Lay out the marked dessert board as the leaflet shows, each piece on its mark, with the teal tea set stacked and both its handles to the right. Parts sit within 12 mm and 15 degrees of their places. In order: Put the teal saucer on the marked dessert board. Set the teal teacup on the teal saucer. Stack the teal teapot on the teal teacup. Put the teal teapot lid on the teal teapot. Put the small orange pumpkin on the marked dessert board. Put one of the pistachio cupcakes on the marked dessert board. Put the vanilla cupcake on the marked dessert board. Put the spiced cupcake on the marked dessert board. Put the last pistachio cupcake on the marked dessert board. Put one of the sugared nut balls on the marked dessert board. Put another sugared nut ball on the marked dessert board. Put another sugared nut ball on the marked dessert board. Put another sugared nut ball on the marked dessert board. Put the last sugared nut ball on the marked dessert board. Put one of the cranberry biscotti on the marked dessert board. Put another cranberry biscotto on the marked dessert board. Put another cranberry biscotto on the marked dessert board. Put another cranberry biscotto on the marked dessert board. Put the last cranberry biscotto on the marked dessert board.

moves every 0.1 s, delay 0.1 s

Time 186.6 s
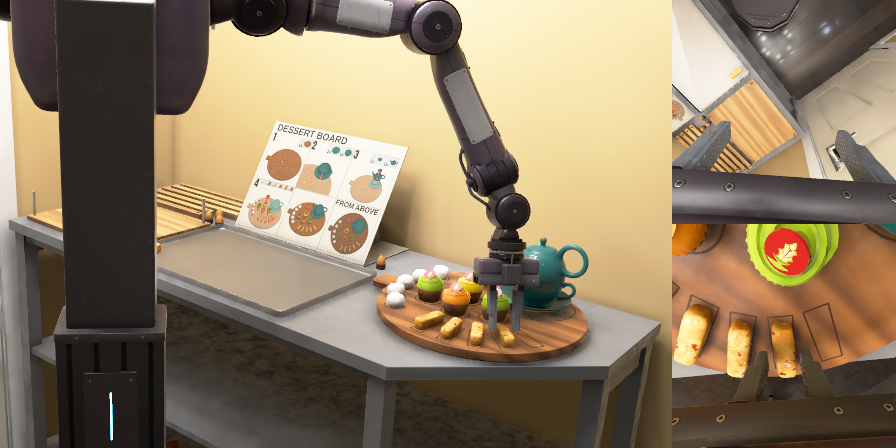C517 R588657616503597476599499510032e544521630 L350523709500600500401500483110e332455634

R457488524503505501500
R455495526503505500500
R455499526503505500500
R455500526503506501500
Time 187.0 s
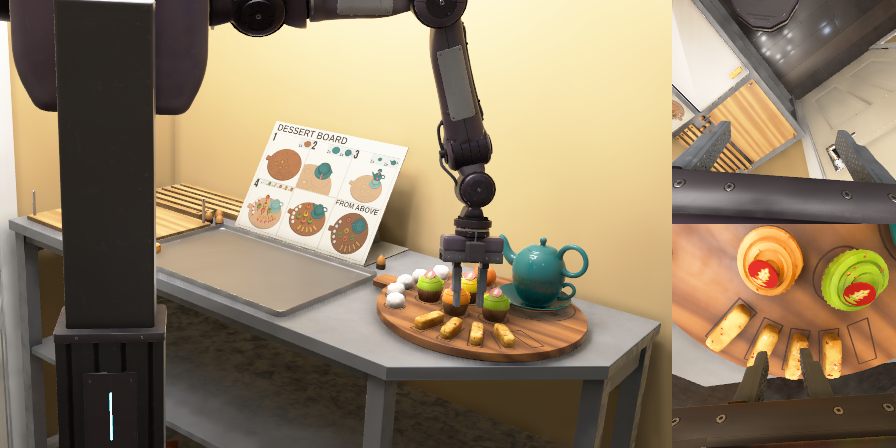C517 R572649625501598480600500504032e545510625 L349523709500600500401500483110e332455634

R454501526504506500500
R454501525504506500500
R455500525503506500500e501506499
R454500526503505500500
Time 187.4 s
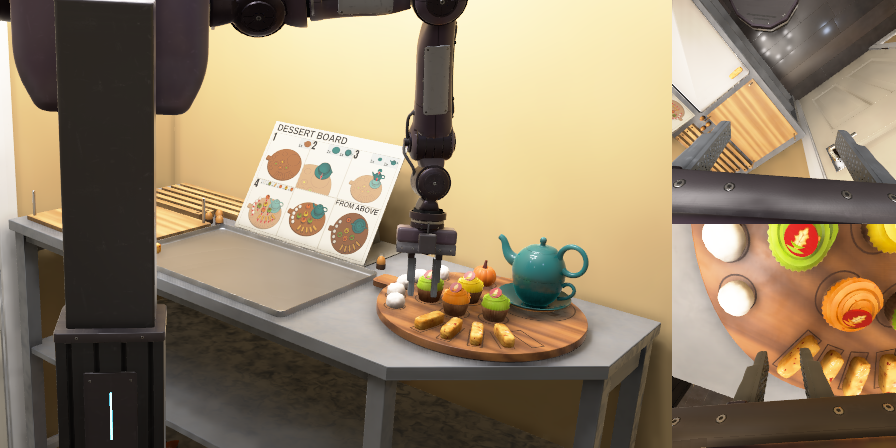C517 R549650638499599486600500494032e545509625 L350523709500600500401500483110e332455634

R455500527504505500500
R455500525504506500500
R455500526503506499500
R454500526503505499500
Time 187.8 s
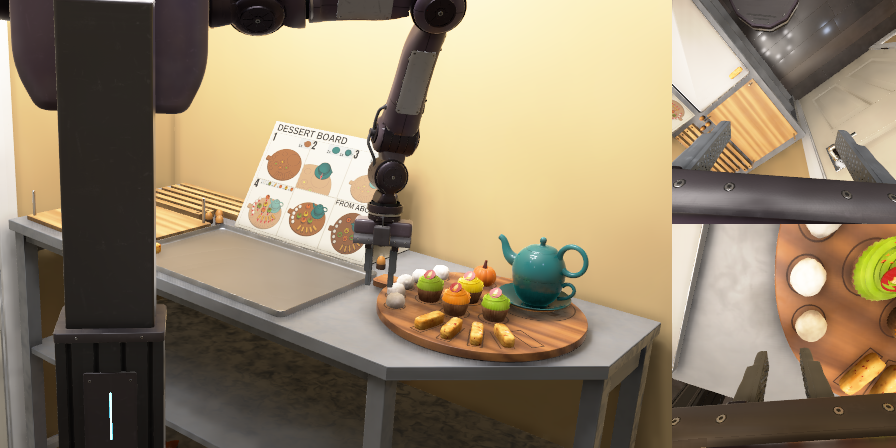C517 R532650648499600491599500487032e545512626 L350523709500600500401500483110e332455635

R455500526504505499500
R455500525504505499500
R455500526504506500500
R455500526503506500500
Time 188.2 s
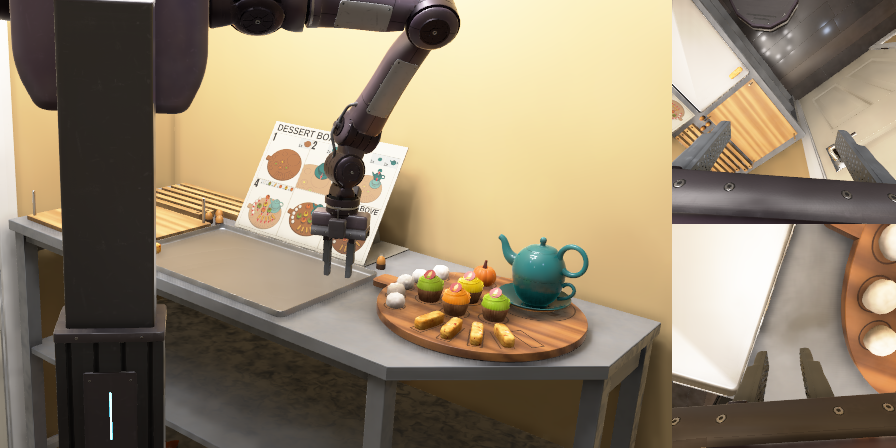C517 R509650661500600497597500478032e543520633 L350523709500600500401500483110e332455634

R455500525503505499500
R455500526503505498500
R455500526503506498500
R455500526504506499500
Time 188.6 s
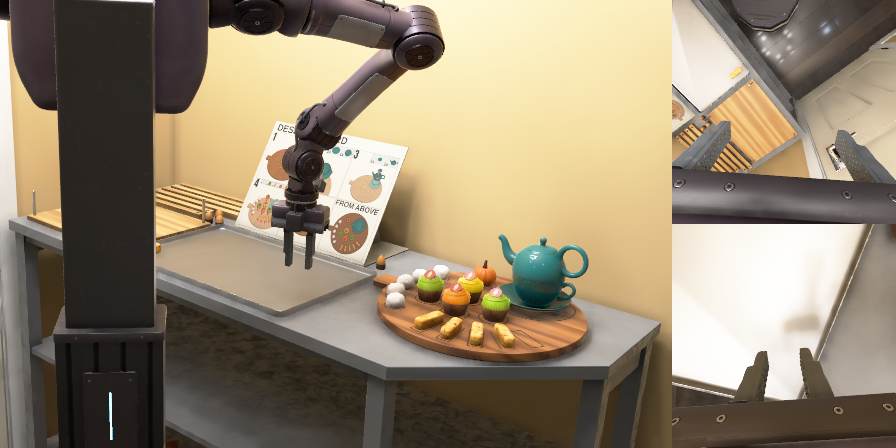C517 R488651673500600501595500469032e538531645 L350523709500600500401500483110e332455634

R455500525504505499500e475523533
R456500525503505499500
R455499526503505498500
R455499525503505498500
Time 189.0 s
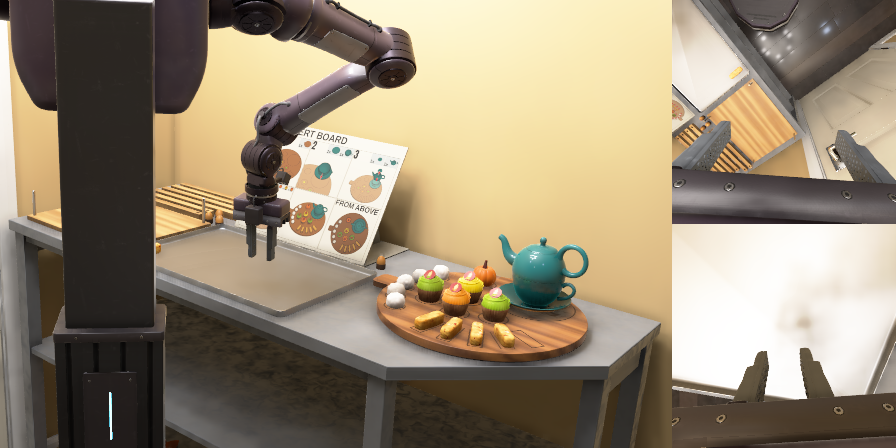C517 R468651684502600507592500461032e527542658 L350523709500600500401500483110e332455634

R455500526504506498500
R456500525504506498500
R455499525503505499500
R456499526503505498500
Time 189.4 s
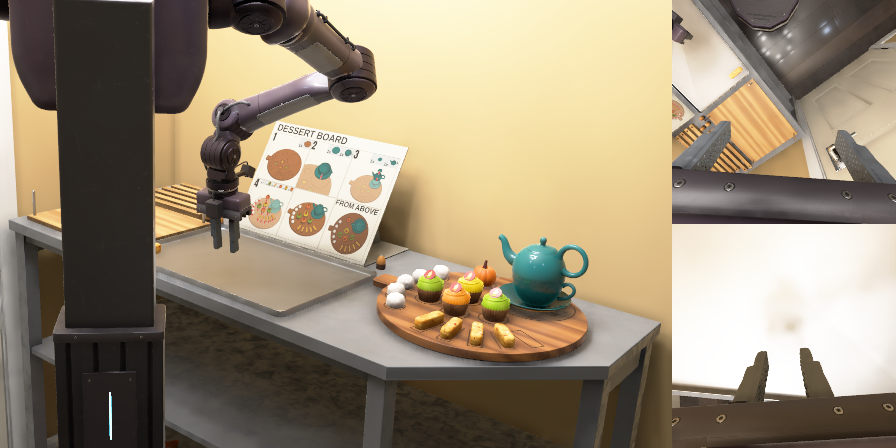C517 R451651694505599511589500454032e510551670 L349523709500600500401500483110e332455634

R456500525503506498500
R456500525503506498500
R456499525503505498500
R456499525504505498500
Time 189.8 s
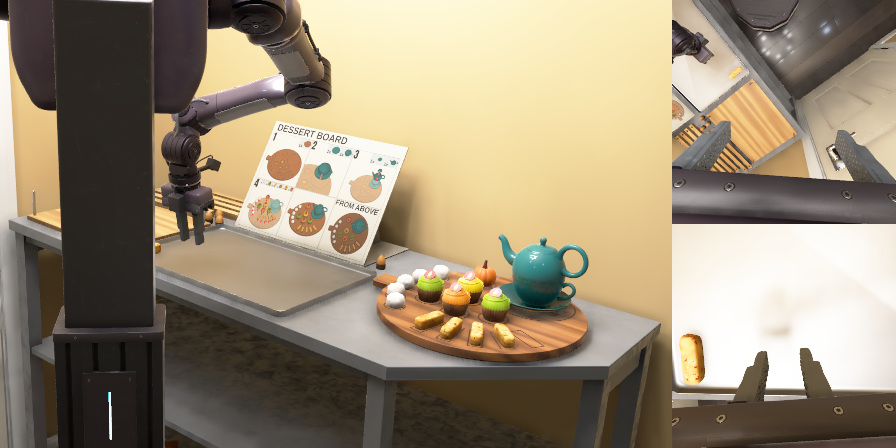C517 R431652706509599514584500446032e488556678 L349523709500600500401500483110e332455634

R457501525504505498500
R460503523503505498500
R469507518502504499500
R480510511
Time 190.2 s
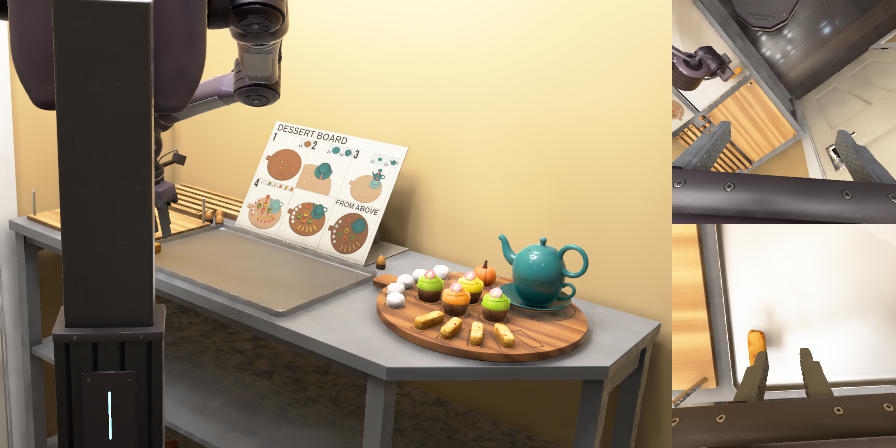C517 R411652717514597518580500440032e463556680 L349523709500600500401500483110e332455634

R492507506
R499502501501500500500
R502499499
hold
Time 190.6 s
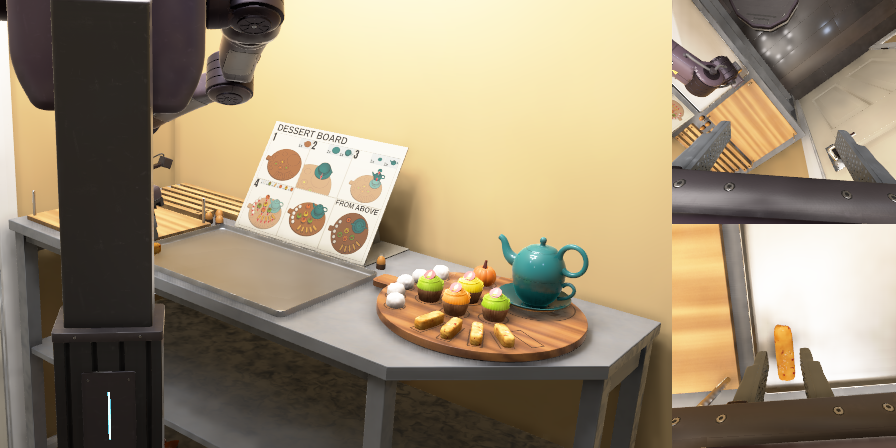C517 R402656722515597519578500438032e453556678 L349523709500600500401500483110e332455634

hold
hold
hold
R502499499
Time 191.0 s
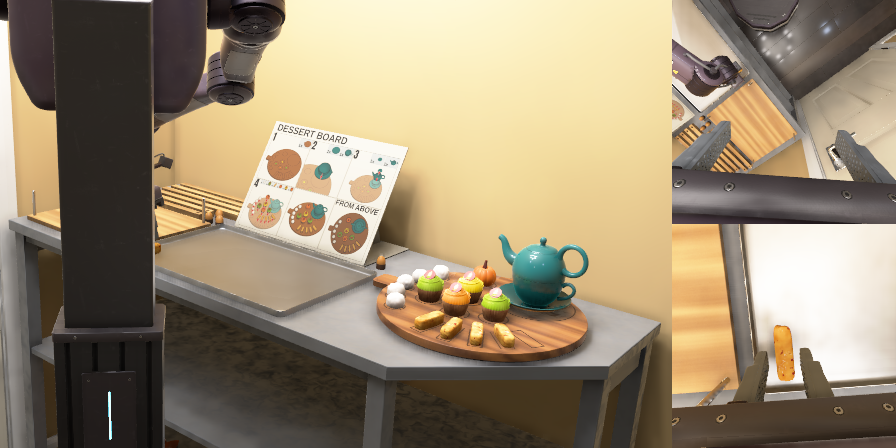C517 R403656722515597519578500438032e454556678 L349523709500600500401500483110e332455634

hold
hold
hold
hold
R501507499
